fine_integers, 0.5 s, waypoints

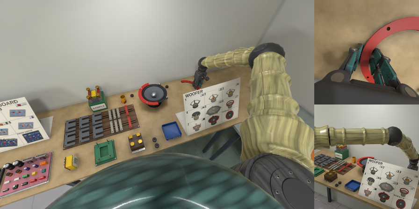R 819 -639 19, 0 0 -100, -2 100 0, 32. Base. Head -19 52. Camera 122 -26 846, 58 -20 -79, -33 -94 0
81886,-63925,1852,-353,31371,-11,3227,0,0,0,-3342,9076

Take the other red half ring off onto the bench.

81910,-63791,4002,-345,31361,-16,3995,1,0,3,-3340,9075
